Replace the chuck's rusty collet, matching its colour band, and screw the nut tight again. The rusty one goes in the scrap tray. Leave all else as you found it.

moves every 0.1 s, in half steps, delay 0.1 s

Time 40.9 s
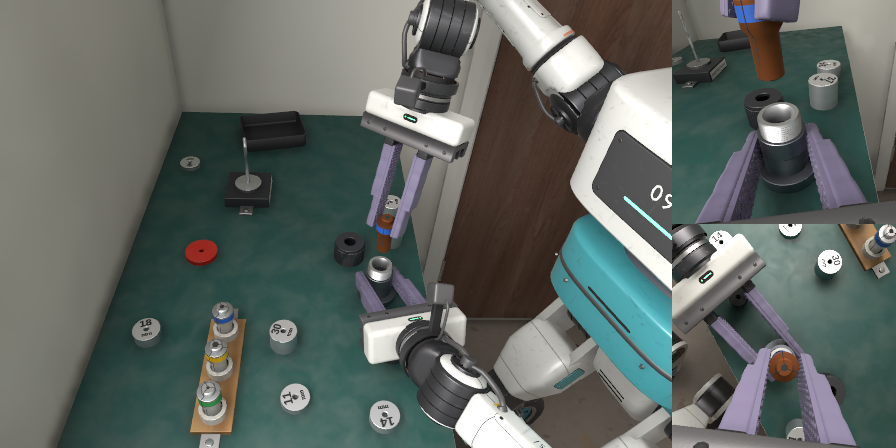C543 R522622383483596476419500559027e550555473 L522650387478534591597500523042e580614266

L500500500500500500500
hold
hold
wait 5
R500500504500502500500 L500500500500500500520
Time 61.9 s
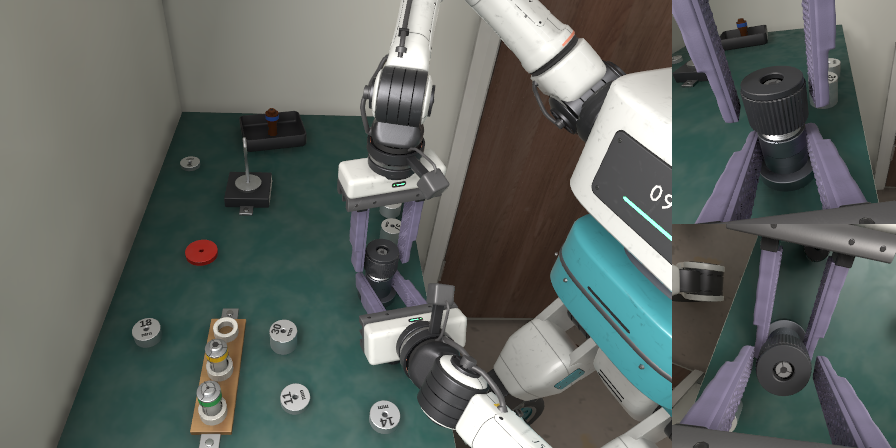C543 R522640384501600500404501472059e541549453 L522651387478534591597500523042e580613265

hold
hold
R502500500
hold
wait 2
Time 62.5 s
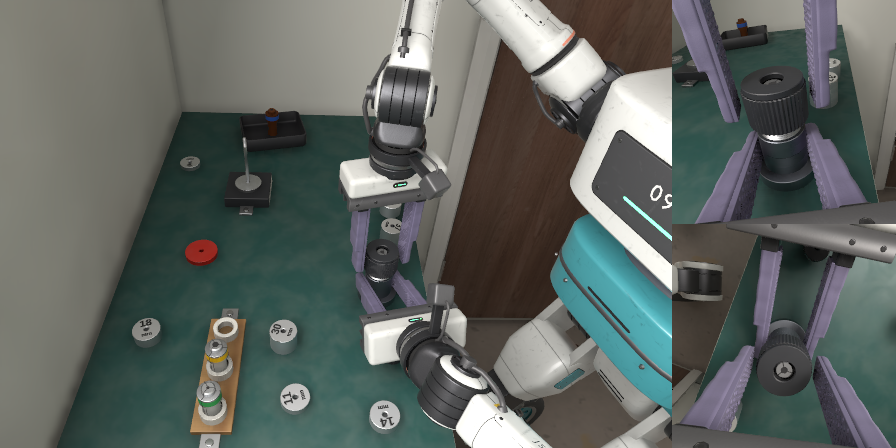C543 R522640384500600500404500472059e541549453 L522651387478534591597500523042e580613266

R500500498500454500500e490518506
R500500498500408500500
R498500500500390500500
R500500500500390500500
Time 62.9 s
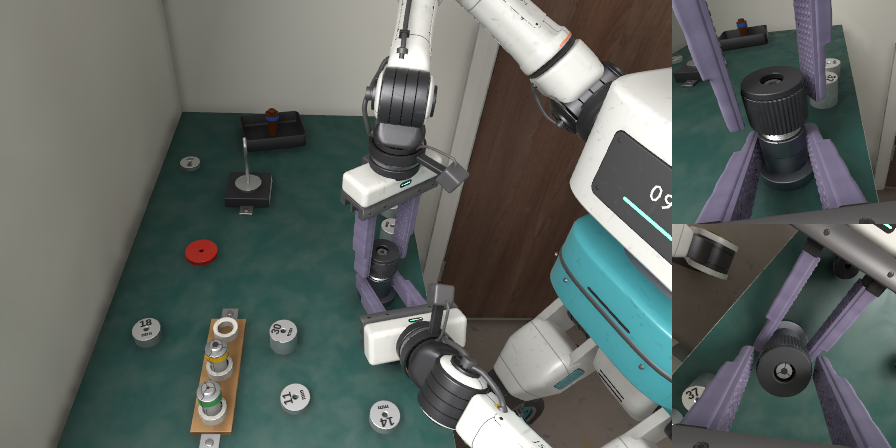C543 R522640384500600500425500434059e540552454 L522651387478534591597500523042e580613265

R500500500500390500500e486528508
R500500500500388500500
R500500500500388500500
R500500500500390500500e490522504
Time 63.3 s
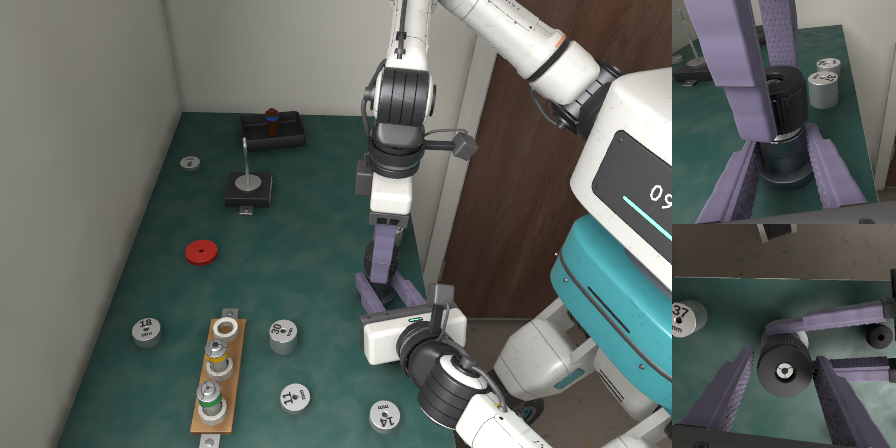C543 R522640384500600500499500400059e537557456 L522651387478534591597500523042e580613265

R500500500500390502500
R500500500500388502500
R502500500500388500500e500500498
R500500500500390500500
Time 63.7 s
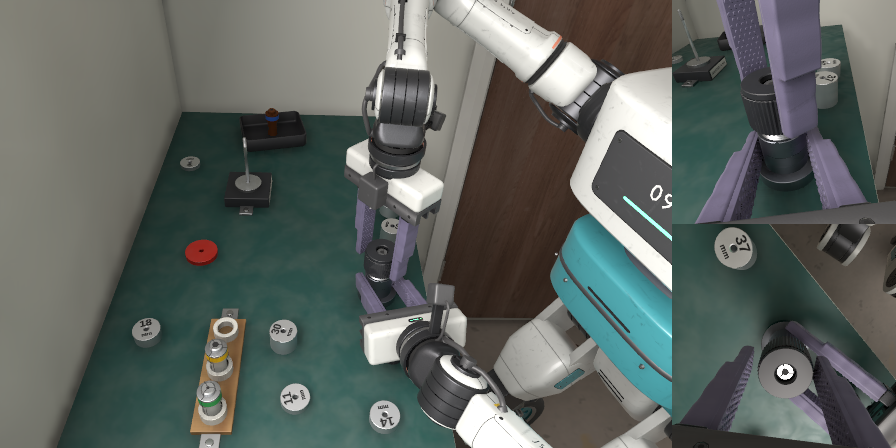C543 R522640384500600500574500432059e536561457 L522651387478534591597500523042e580613265

R500500500500390502500e500498498
R500500500500388502500
R500500500500388500500
R500500500502390500500e502494496
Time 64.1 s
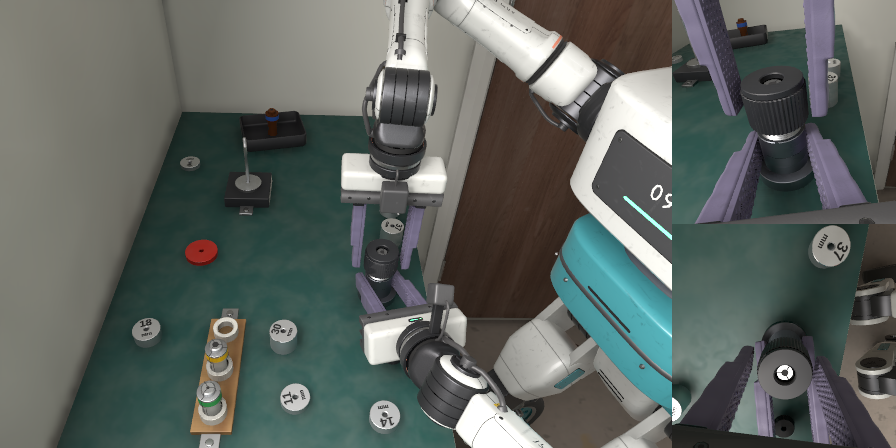C543 R522640384500600500600500509059e536561457 L522651387478534591597500523042e580613266

R500500500500390500500
R500498500500388500500
R500500500500388500500e500498500
R500500500500388502500
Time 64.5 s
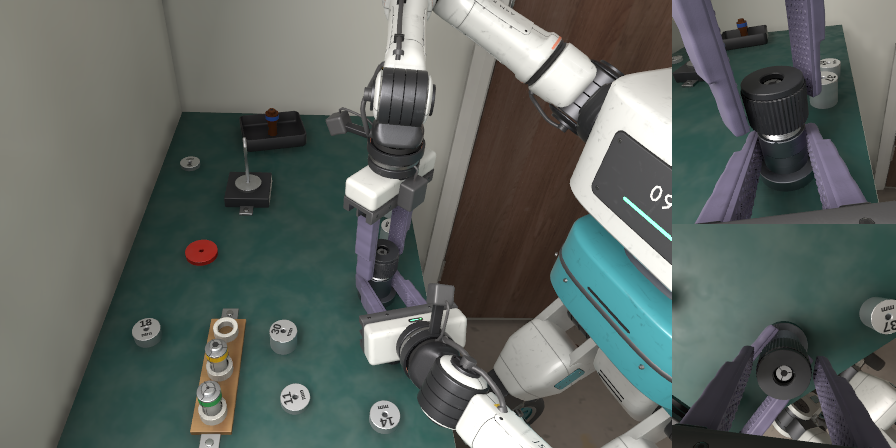C543 R522640384501600500560500580059e536561457 L522651387478534591597500523042e580613265

R500500500500390502500
R500500500500390500500e502496500
R502500500500388500500
R500500500500388500500e502496500
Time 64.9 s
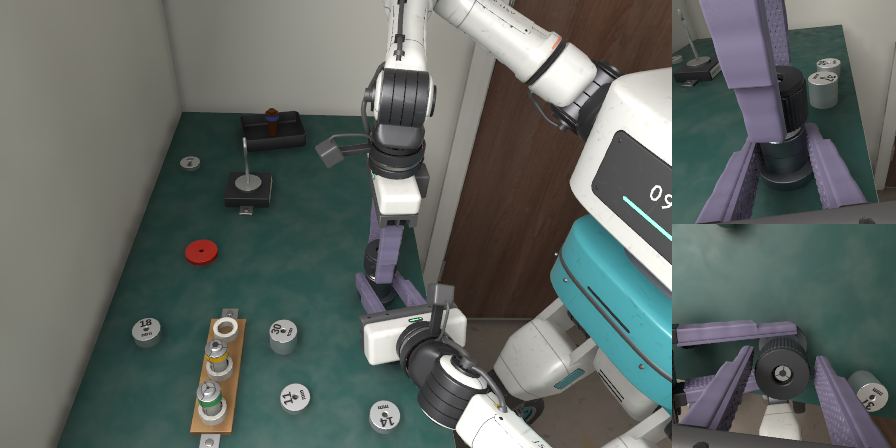C543 R522640384500600500482500598059e536561457 L522651387478534591597500523042e580613265

R500500500500390500500
R500500500500396500460
R500500500500434500460
R500500500500476500460
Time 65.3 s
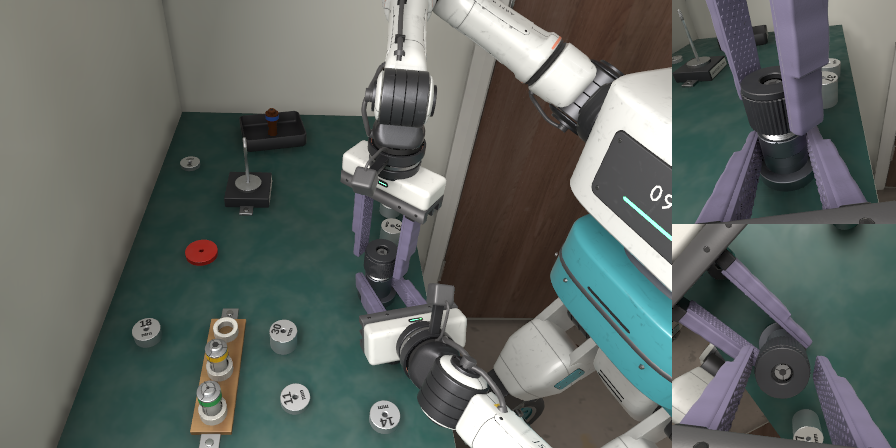C543 R522640384500600500418500558059e535562457 L522651387478534591597500523042e580613265

hold
R500500502500508500460
R498500502500548500490
R500500502500590500490
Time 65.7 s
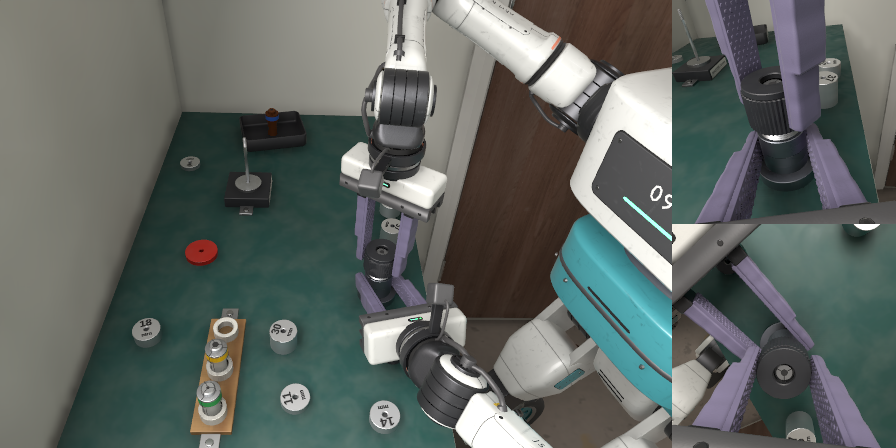C543 R523640384501600500419501559049e535562457 L522651387478535591597500523042e580612266

R500500502502610500490
R500500502502612500500 L500498500
R500500502500612500500
R500500502500612500500
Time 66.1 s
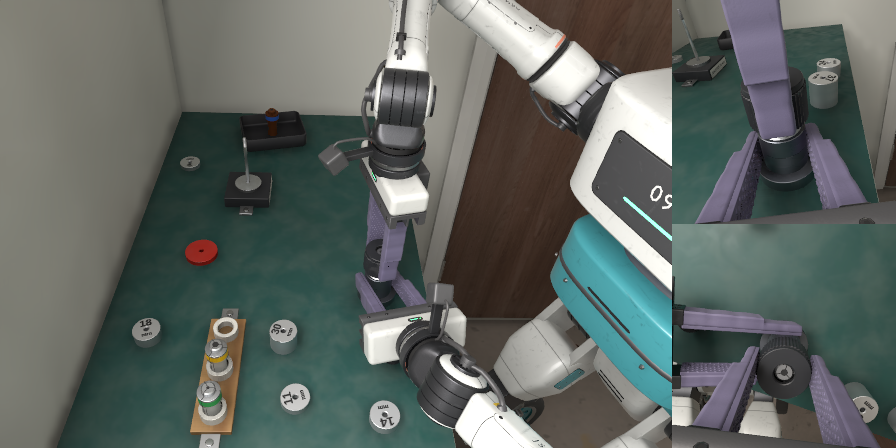C543 R523640384500600500485500599049e537557456 L522651387478535591597500523042e580612266

R500500500502612500500e508480490
R500500500502612500500
R500500500500612500500
R500500502500610500500e504490498
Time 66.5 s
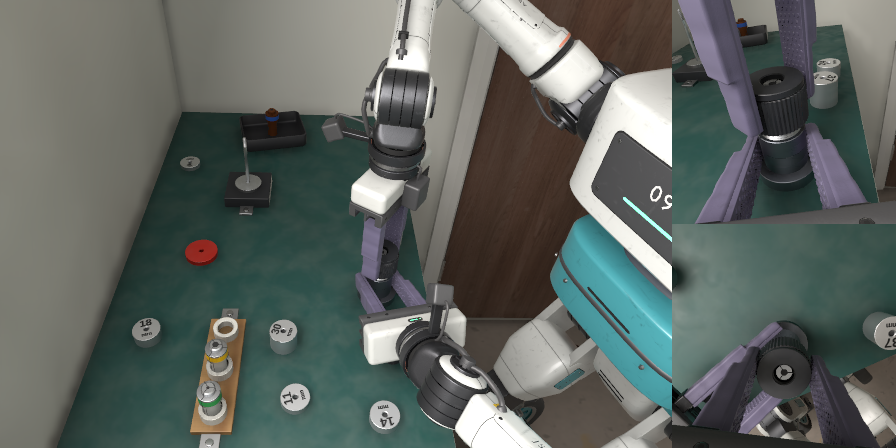C543 R523640384500600500564500577049e539553454 L522651387478535591597500523042e580613266

R500500500500610500500e502496498
R500500500500612500500e498502500
R500500500500612500500e500498498
R498500500500612500500e498502502
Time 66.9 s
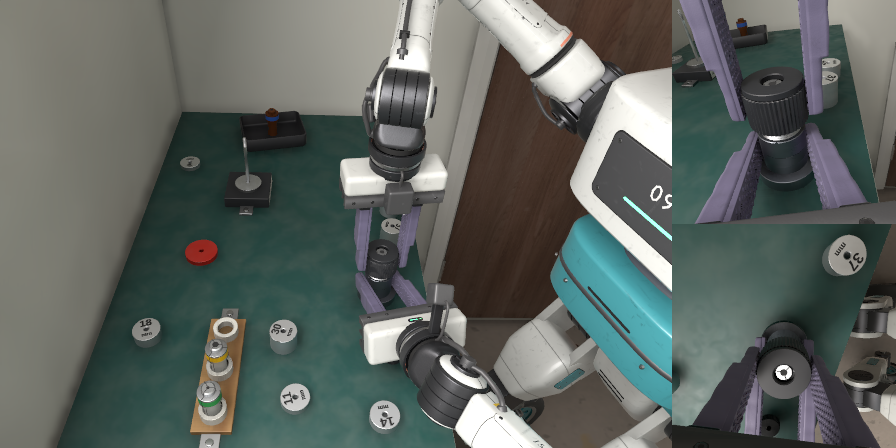C543 R523640384500600500600500504049e540551454 L522651387478535591597500523042e580613266

R498500500500612500500e502500500
R498500502500612500500e500504502
R498500500500610500500e502498500
R498500500500610500500e498502502
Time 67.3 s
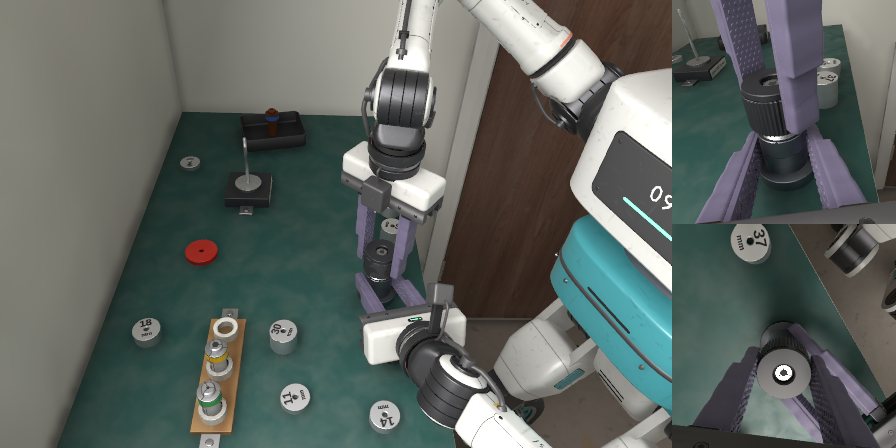C543 R523640384501600500570499429049e540551454 L522651387478535591597500523042e580613266

R498500500500612500500e500498498
R498500502500612500500e500502504
R498500502500612502500e502498500
R498500502502612500500e498502500
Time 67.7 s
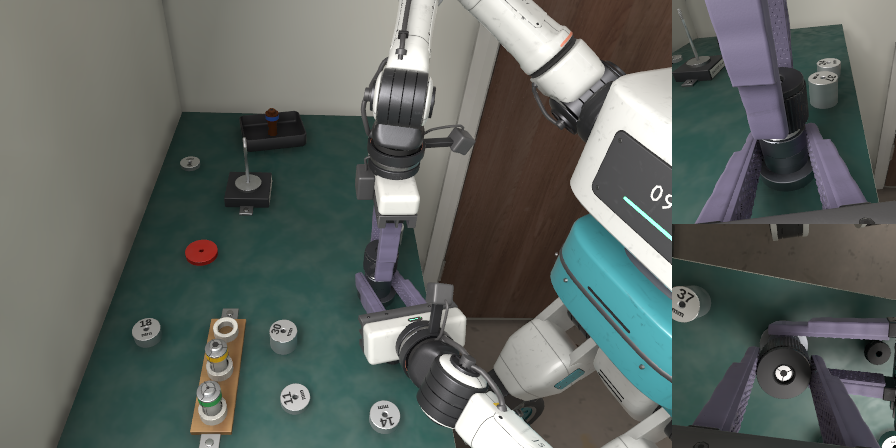C543 R523640384501600500495500400049e540551454 L522651387478535591597500523042e580612266

R498500500502612500500e500498498
R500500502500612500500e500502502
R500500502500610502500e502498500
R500498502500602500510
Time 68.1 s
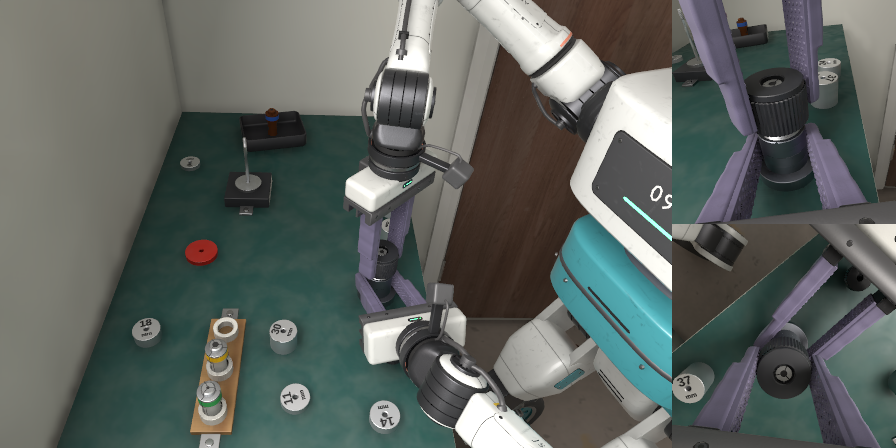C543 R523640384500600500422500437049e540552454 L522651387478535591597500523042e580612266

R498498500502564500500
R500498500502524500500
hold
R500498502
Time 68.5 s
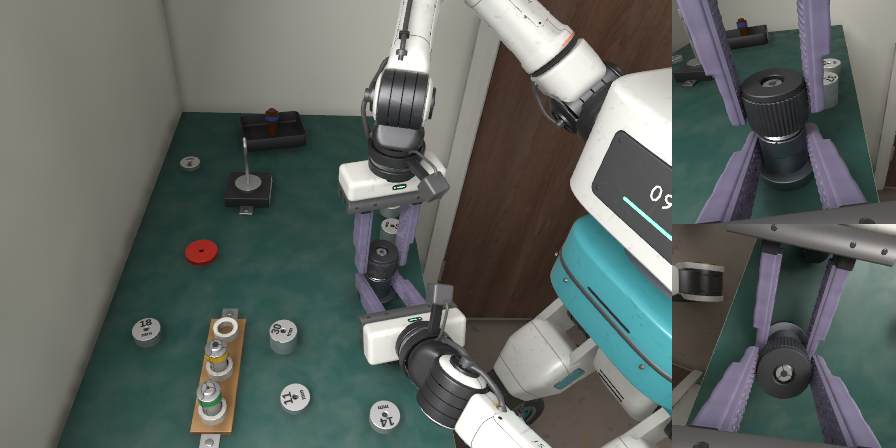C543 R522640384501600500404501472059e541549453 L522651387478534591597500523042e580613266

hold
hold
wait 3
R500500500500454500500
R500500500500408500500
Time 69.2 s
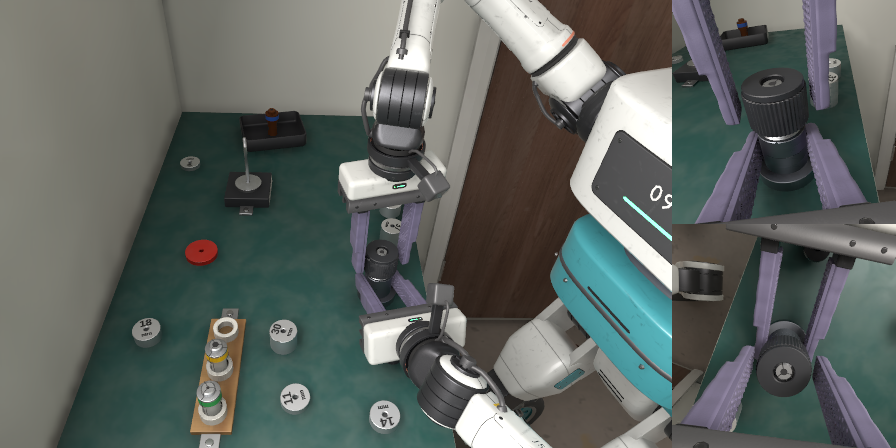C543 R522640384500600500405500468059e541549453 L522651387478534591597500523042e580613266

R500500500498390500500e486530514
R500500500500388500500
R500500500500388500500
R500500500500390500500e488526508
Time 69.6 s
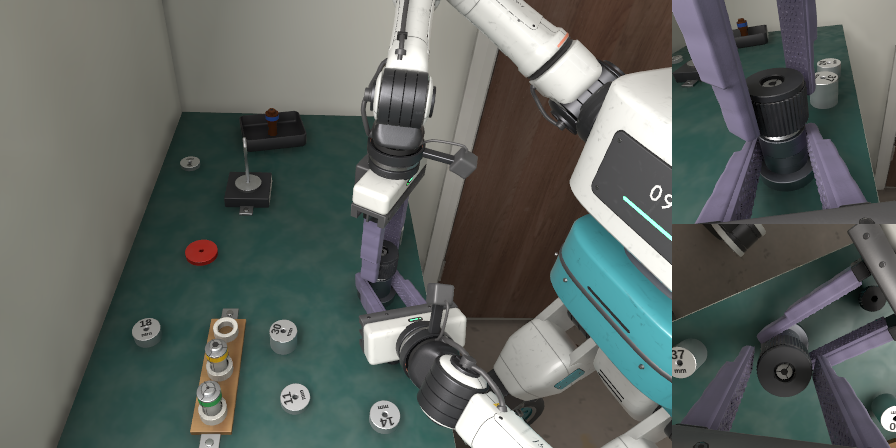C543 R522640384500600500459500409059e539554455 L522651387478534591597500523042e580613266

R500500500500390502500
R502500500500390500500
R502500500500388500500e492522506
R500500500500388500500
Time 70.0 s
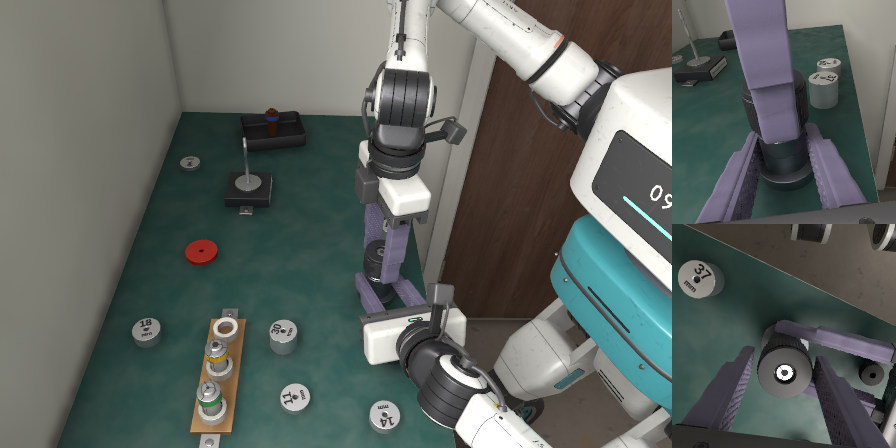C543 R523640384500600500540500408059e537559457 L522651387478534591597500523042e580613266

R500500500500388500500e498502500
R500500500500390502500
R500500500500390502500e502496498
R500500500500388500500
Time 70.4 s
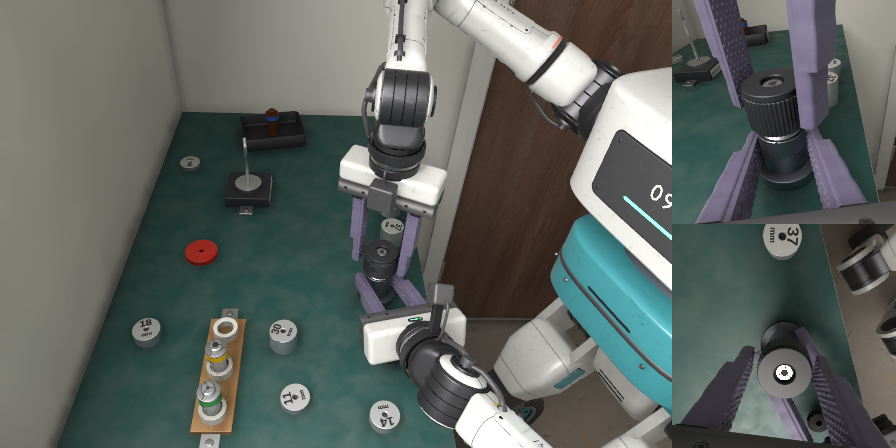C543 R523640384500600500595500468059e536561457 L522651387478534591597500523042e580613266

R500500500500388500500
R500500500500390500500e500498498
R500500500500390500500
R500498500500388502500
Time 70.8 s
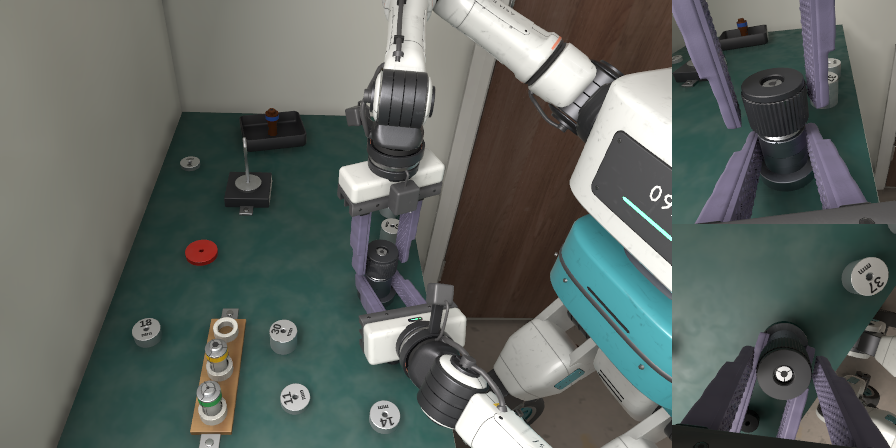C543 R522640384501600500587500548059e536561457 L522651387478534591597500523042e580613266

R500500500500388502500e502494498
R502500500500390500500
R500500500500390500500
R500500500500388500500e502496500
